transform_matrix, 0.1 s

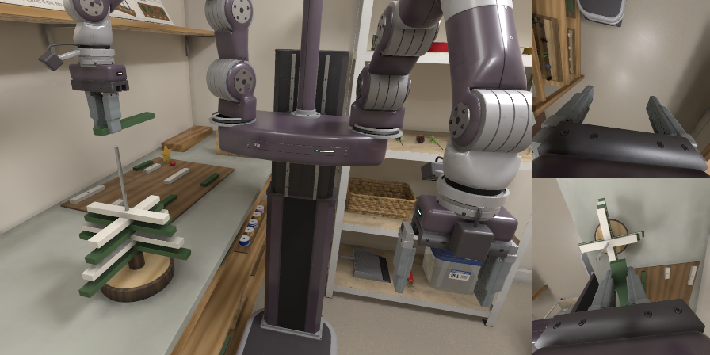R 314 -380 368, 0 -1 -100, -4 -100 1, 23. L 499 246 239, 0 0 -100, 0 100 0, 94. Base. Camera 867 81 531, -90 -19 -39, -22 98 2
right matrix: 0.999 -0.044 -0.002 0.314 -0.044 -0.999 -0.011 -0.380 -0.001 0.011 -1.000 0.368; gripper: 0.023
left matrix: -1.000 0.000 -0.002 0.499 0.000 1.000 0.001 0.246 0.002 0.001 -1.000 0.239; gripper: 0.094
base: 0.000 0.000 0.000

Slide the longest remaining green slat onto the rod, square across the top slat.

right matrix: 0.999 -0.043 0.003 0.327 -0.043 -0.999 -0.007 -0.373 0.003 0.007 -1.000 0.369; gripper: 0.000
left matrix: -1.000 0.000 -0.001 0.499 0.000 1.000 0.001 0.246 0.001 0.001 -1.000 0.239
